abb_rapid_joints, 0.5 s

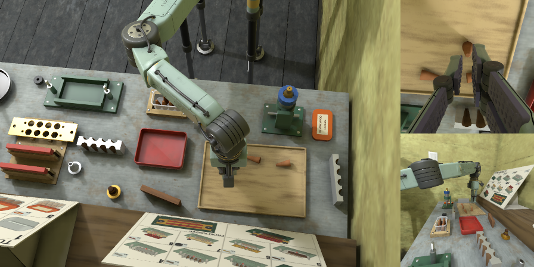R joints 19 103 -81 71 99 -102 -136, 804 186 99, 2 0 -100, 18 -98 0, 11. Torso joints 534. Camera 1135 264 1130, -37 -15 -92, -21 97 -8
MoveAbsJ [18.6,103.3,-81.2,70.8,99.3,-101.9,-136.4], vmax, fine, tool0;
g_MoveTo 10.9;
Set_torso [534.2];

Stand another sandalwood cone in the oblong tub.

MoveAbsJ [19.6,101.0,-83.7,73.3,98.2,-98.4,-135.7], vmax, fine, tool0;
g_MoveTo 17.0;
